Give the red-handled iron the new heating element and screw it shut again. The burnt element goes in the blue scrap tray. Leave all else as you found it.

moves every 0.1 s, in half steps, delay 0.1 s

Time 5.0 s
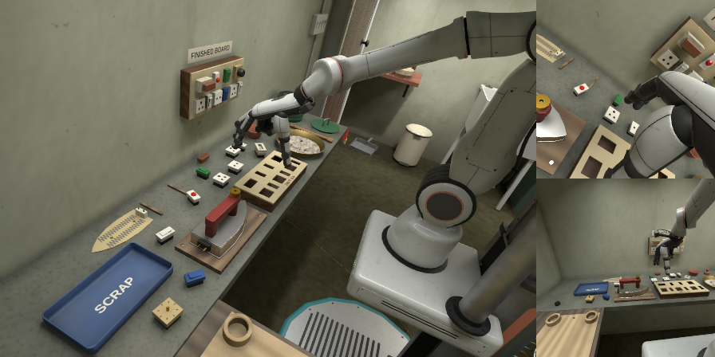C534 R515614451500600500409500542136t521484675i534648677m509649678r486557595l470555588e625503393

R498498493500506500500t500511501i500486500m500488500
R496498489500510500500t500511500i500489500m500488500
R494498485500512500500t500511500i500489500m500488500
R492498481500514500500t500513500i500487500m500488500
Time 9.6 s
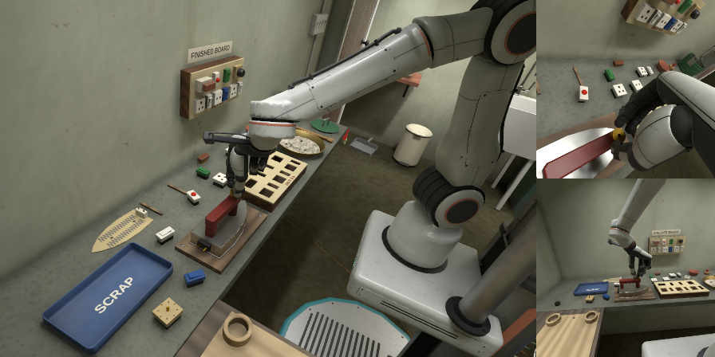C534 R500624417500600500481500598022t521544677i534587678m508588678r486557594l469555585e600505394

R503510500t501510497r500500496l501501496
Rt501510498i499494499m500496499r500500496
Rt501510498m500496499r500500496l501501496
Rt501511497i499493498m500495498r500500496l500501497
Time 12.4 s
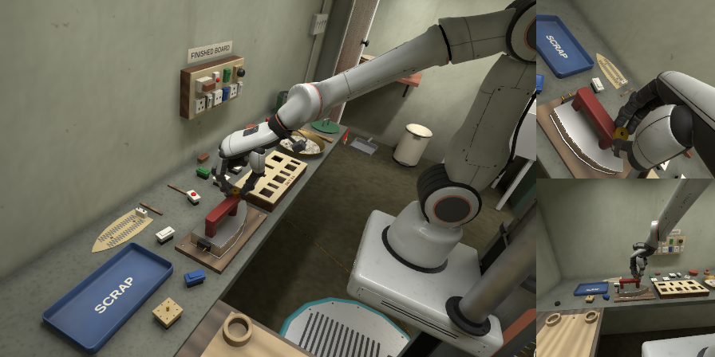C534 R500626417500600500400500503018t522547676i534586678m509586677r486561580l469559572e615503397

hold
hold
R500504500497500500500t500516495i498491497m499492497
R496506502497498500500t500507498i499496499m500497499
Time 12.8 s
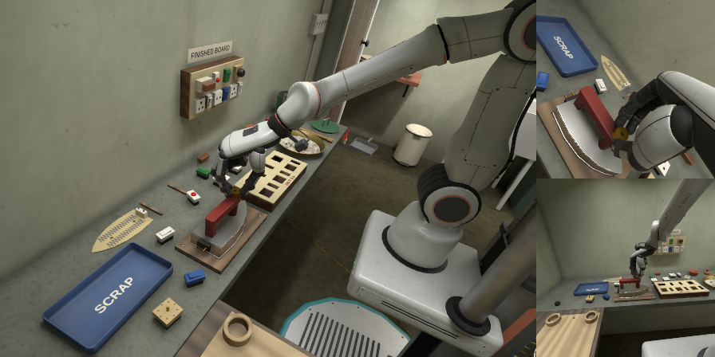C534 R500626417500600500400500499018t522547676i534586678m509586677r486561580l469559572e615503397

R492506504t501500500i500501500m500501500
R489504507t501500500i500502500m501502500
R485504509t500500499i500503500m500504500
R481500511t499501499i500503500m500504500
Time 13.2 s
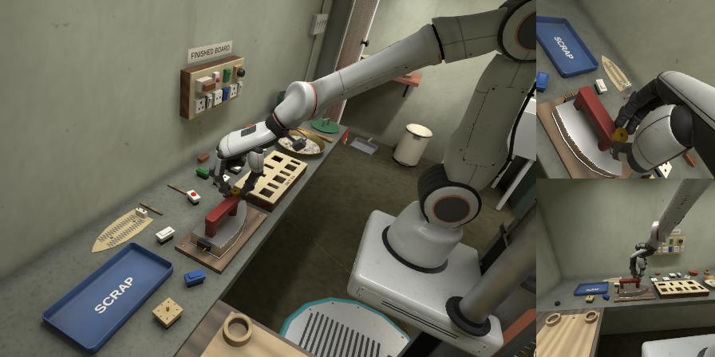C534 R499626418501600499400501498024t523541677i534587678m509586677r486561580l469559572e613503398

R483498512t499500499i500506500m500506500r500500501l500500501
R487498513t499502499i500506500m500505501r500500504l500499502
R488498511t499504499r500497508l501497507
R488498511m500502501r500498505l501498504
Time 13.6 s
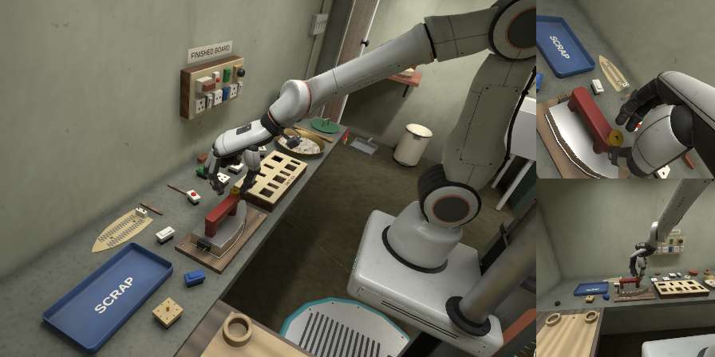C534 R496627420501600499400501498038t522534677i534593678m509593677r486561582l468559574e610504399

R487496510t499507499r500497508l501498507
R487496507t500508499r500498507l501499506
R486496504t501508499r500498505l501499506
R486496502t503508499r500500503
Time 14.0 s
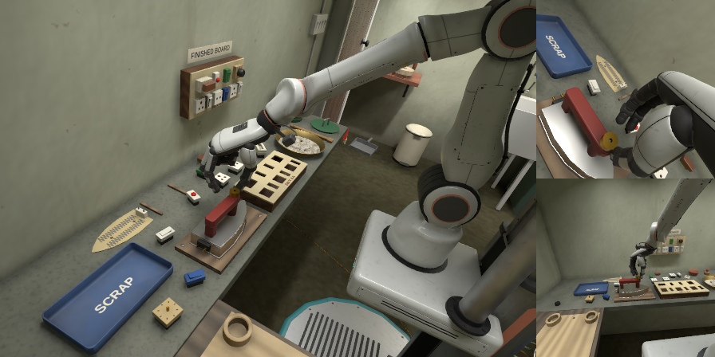C534 R494627422501600499400501498037t518536677i534594678m509594678r486557592l470556583e607504400

R486498499
R485498496t504506499
R485496493t505506499
R486496489t507507499
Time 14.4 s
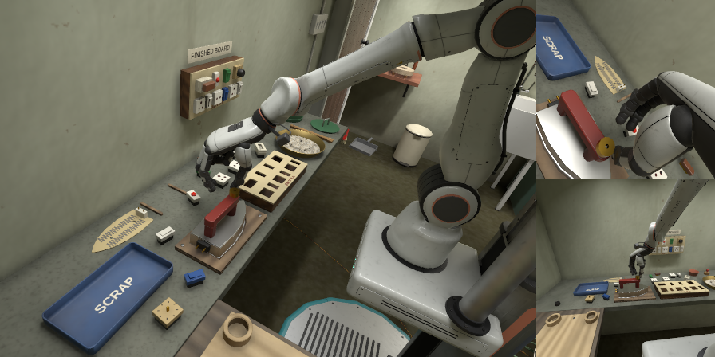C534 R491627422501600500400501497036t517536677i534594678m509594678r486557594l470555585e605504401

R487496487
R491498485t508503500
R494498482t507499501
R498498480t507496501
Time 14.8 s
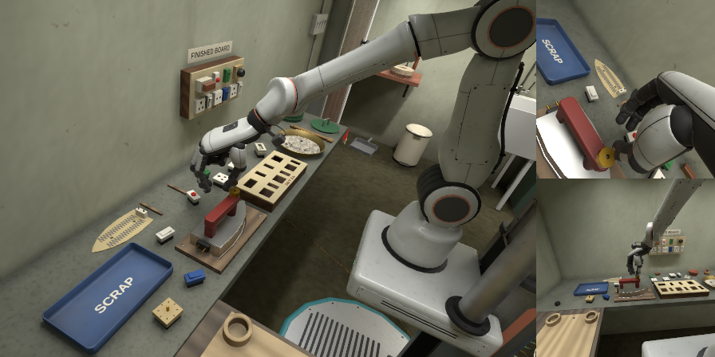C534 R488626420501600500400501497027t521546675i534594678m509594678r486557594l470555585e603505401

R502500481t505493502
R506500482t504492502
R508500483t502490502
R510500485t501489502
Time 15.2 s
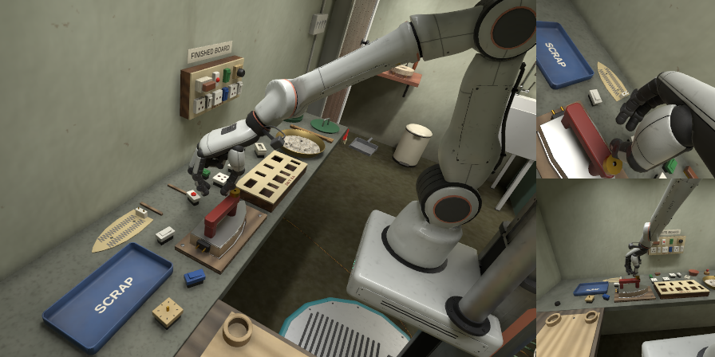C534 R487626416500600500400500498027t525546676i534594678m509594678r486557594l470555585e604505400

R514500486t499488502
R517500488t498488502
R519500492t496488502
R520500498t495488502
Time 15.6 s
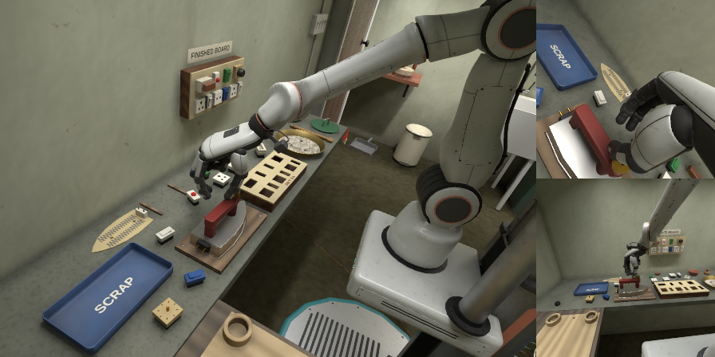C534 R490626413500600499400500498032t527541676i534594678m509594678r486557594l470555585e606504399

R520500501t494490501
R519500502t493491501
R516500505t493493500
R515500507t493496500
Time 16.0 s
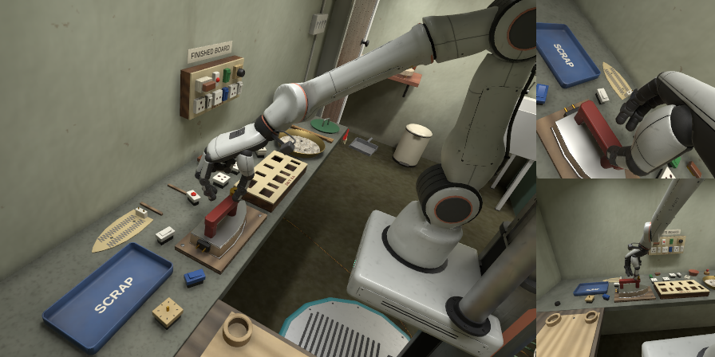C534 R493626413500600499400500498041t524532678i534594678m509594678r486557594l470555585e609504399

R514498508t494500499
R513498510t494503499
R510498510t496505499
R508498512t498506499
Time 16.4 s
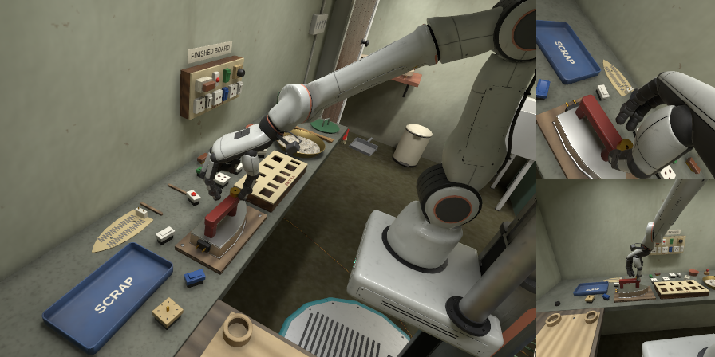C534 R496627414500600499400500498043t519530677i534594678m509594678r486557594l470555585e611503398

R507498513t499507499
R504498514t499507499
R503496512t499507499
R502496514t499508499
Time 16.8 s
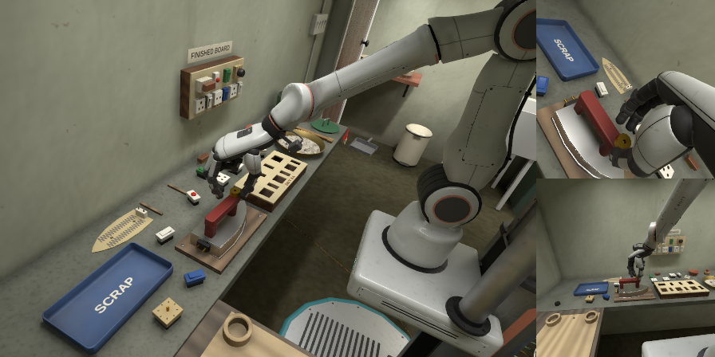C534 R497627416500600499400500498039t520534677i534594678m509594678r486557594l470555585e611503398

R498496516
R496498515t499508499
R494498513t500508499
R493498512t500509498
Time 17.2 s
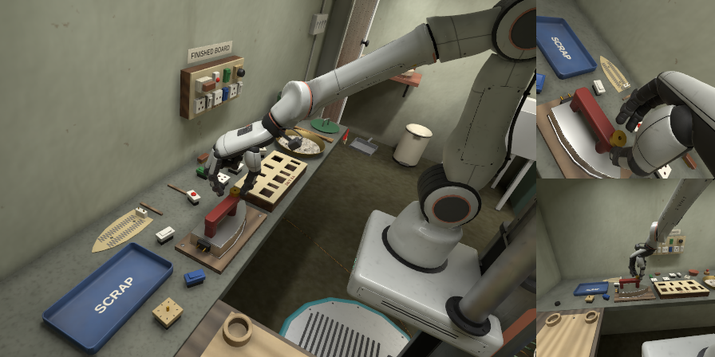C534 R497627419501600499400501498037t520535677i534594678m509594678r486557594l470555585e611503399

R490498513t501509498
R488496511
R487496507t502509498
R486496504t503508499
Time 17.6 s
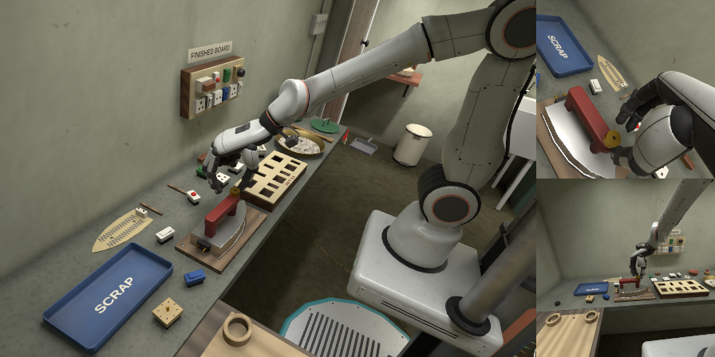C534 R495627421501600499400501498036t518537676i534594678m509594678r486557594l470555585e609504400

R485498503t504508499
R486498502t505507499
R486498499t506506499
R485496496t506504499
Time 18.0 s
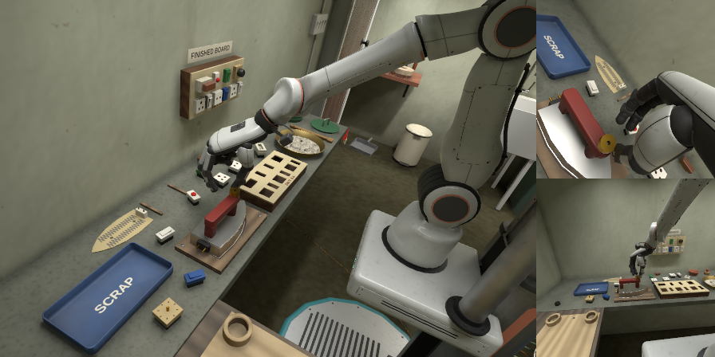C534 R492627422501600500400501497033t518540676i534594678m509594678r486557594l470555585e606504401

R485496493t507504499
R487498490t507503500
R490498487t507501500
R492498484t507499501
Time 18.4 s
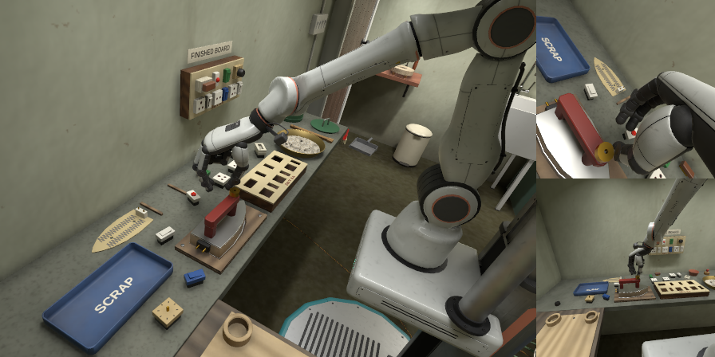C534 R489626421501600500400500497028t520545675i534594678m509594678r486557594l470555585e604505401

R495500481t506496501
R496500482t506494502
Rt505492502
Rt504491502
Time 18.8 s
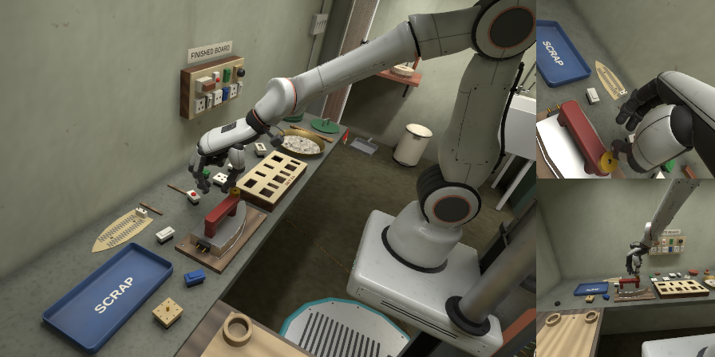C534 R487626418500600500400500498028t523545675i534594678m509594678r486557594l470555585e603505401

Rt502491502
Rt502490502
Rt501490501
R506502492t501489501
R508502486t500488501
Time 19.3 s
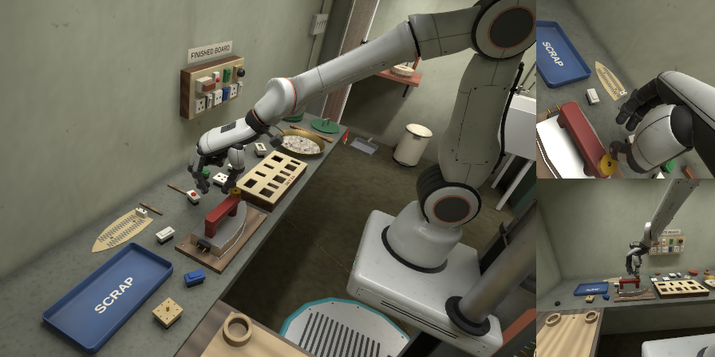C534 R487626418500600500400500498031t523542676i534594678m509594678r486557594l470555585e603505401

R509502482t501488502
R512502482t501488502
R514504483t502488502
R517504485
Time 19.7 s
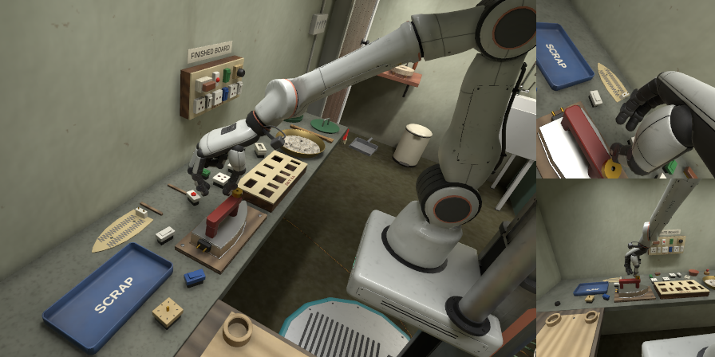C534 R487626415500600500400500498033t522540676i534594678m509594678r486557594l470555585e604504400

R520504488t501488502
R522506489
R523508490t502487502
R523508493t502486502
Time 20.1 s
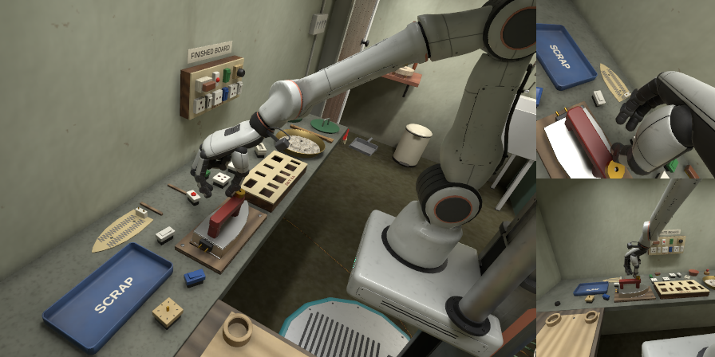C534 R490625414500600500400500498032t521541676i534594678m509594678r486557594l470555585e607504399

R524510496t503485503
R524512499t503483503
R526512500
R524512501t502479503
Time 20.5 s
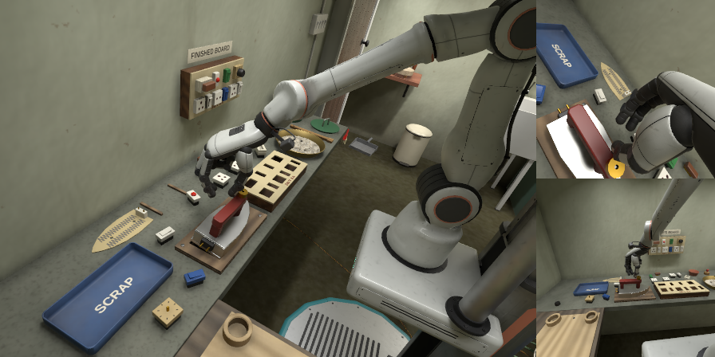C534 R493625414500600500400500498029t522544675i534594678m509594678r486557594l470555585e610503398

R523514503t502478503
R522516505t500476503
R519514505t500477503
R512504507t500485502
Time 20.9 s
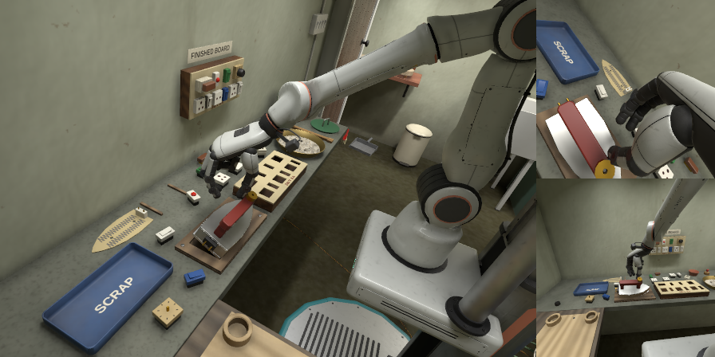C534 R496626415501600499400501498042t523531678i534594678m509594678r486557594l470555585e611503398

R510500510t500492501
R508502512t499495501
R506502512t499497500
R504502511t499499500
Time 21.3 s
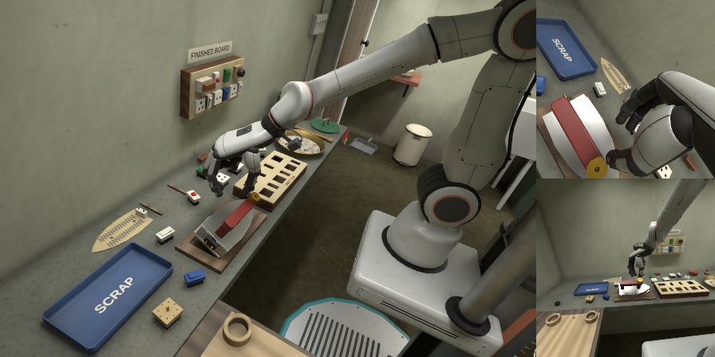C534 R496626417500600499400500498045t522528679i534594678m509594678r486557594l470555585e611503398

R501500511t500500499
R500500510t501500500
R498500509t503501500
R497500508t504500500
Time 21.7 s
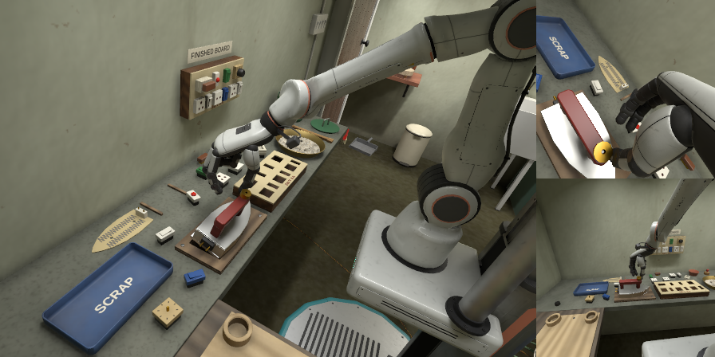C534 R496626420500600500400500497039t518533677i534594678m509594678r486557594l470555585e610504399

R495500506t505500500
R495502503
R490500503t505501500
R488500503t504503500
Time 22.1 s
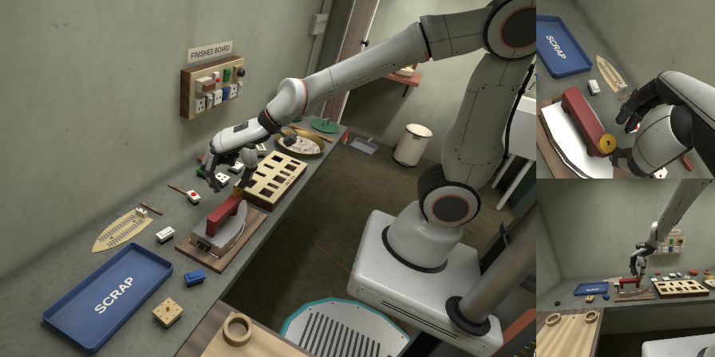C534 R494626422501600499400501497040t520533677i534594678m509594678r486557594l470555585e608504400

R487500500t504505500
R487500497t504506500
R487500494t504506499
R485500493t505508499
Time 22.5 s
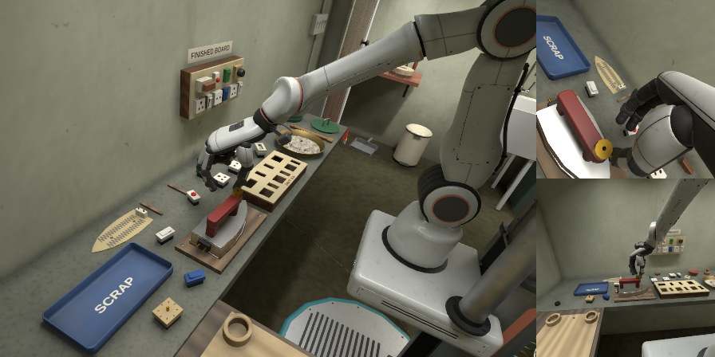C534 R491626422501600500400501497040t520533678i534594678m509594678r486557594l470555585e606504401

R487500490t504506499
R490498487
R492498484
R494498485
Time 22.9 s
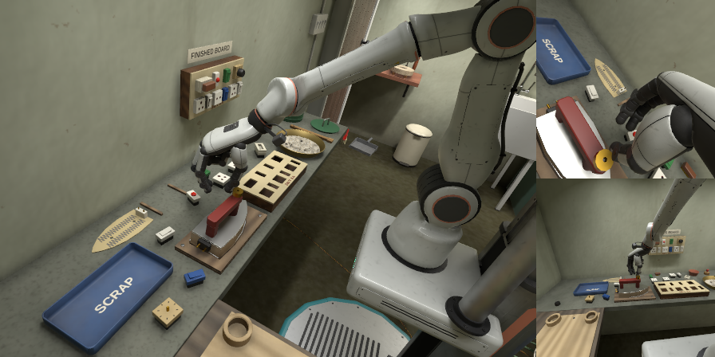C534 R488627420501600499400501498031t523542676i534594678m509594678r486557594l470555585e604505401

R498498486t501498500
R501498486
R504498485t499497501
R507498485t499496501
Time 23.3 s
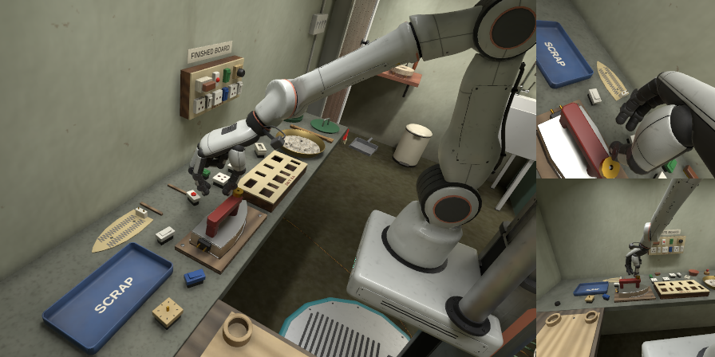C534 R487627417500600500400500498031t523542676i534594678m509594678r486557594l470555585e603505400

R510498485t499495501
R513500487t499494501
R516502490
R517502491t501492501
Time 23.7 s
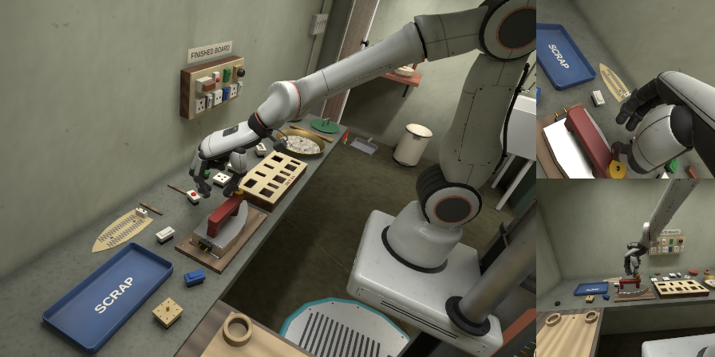C534 R489626414500600500400500498030t520543676i534594678m509594678r486557594l470555585e605504399

R521502493t502490502
R521504496t503488502
R521506499t503487503
R521506499t503485503
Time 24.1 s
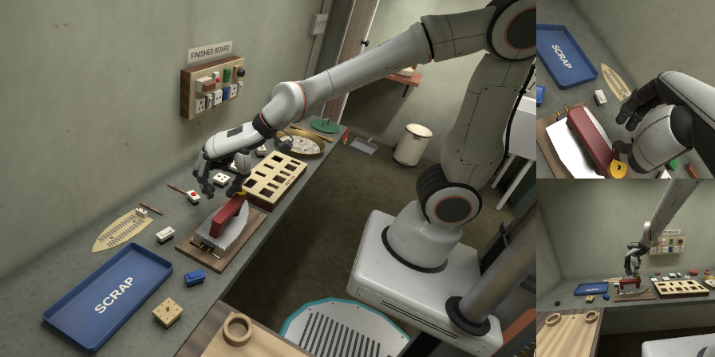C534 R491625413500600500400500498028t520545675i534594678m509594678r486557594l470555585e608504399

R522508502t502483503
R522510505t502481503
R521510506t500479503
R521512506t499478503
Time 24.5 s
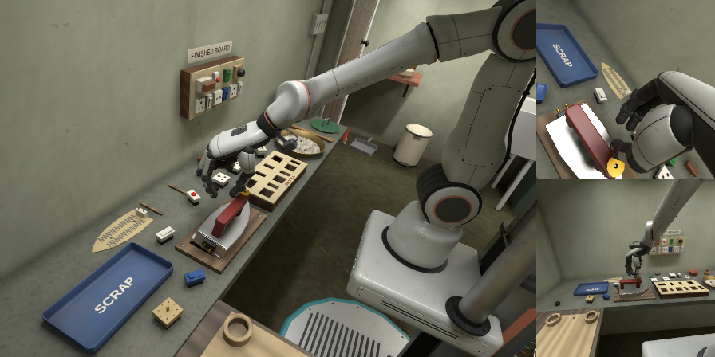C534 R494625414500600500400500498028t524545675i534594678m509594678r486557594l470555585e610503398

R519512508t498478503
R515508510t499482502
R510502510t499489501
R508502512t499493501
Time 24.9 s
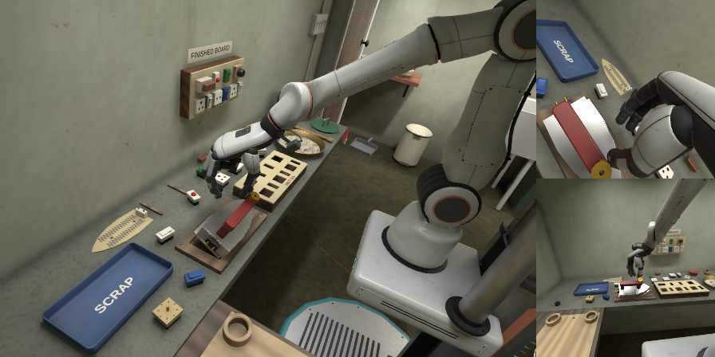C534 R496626416500600499400500498044t522529678i534594678m509594678r486557594l470555585e611503398

R513502510t500496501
R521500506t500498500
R524500501t500499500
Rt500499500
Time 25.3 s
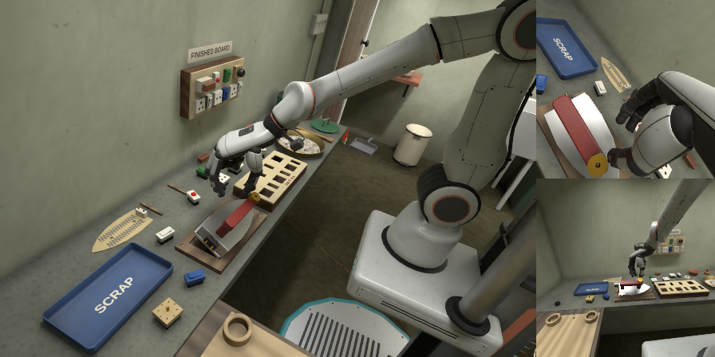C534 R498626417500600499400500498041t521532678i534594678m509594678r486557594l470555585e612503398

Rt500498500
Rt500498500
hold
Rt503497501
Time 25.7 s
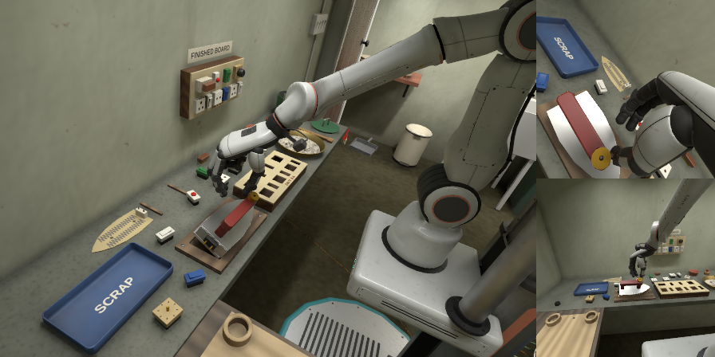C534 R499626418500600500400500498036t519537677i534594678m509594678r486557594l470555585e613503398

R503502500
R493500499
R486500499t504496501
R480500499
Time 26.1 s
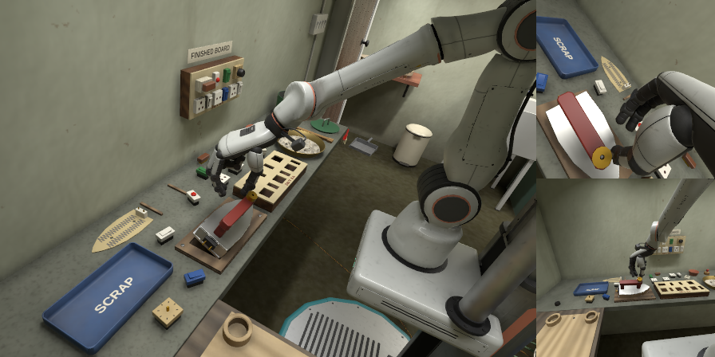C534 R498626418500600500400500498036t519537677i534594678m509594678r486557594l470555585e613503398

R480500499t505497501
R480500499t506497501
R483500499
R486500499t507497500
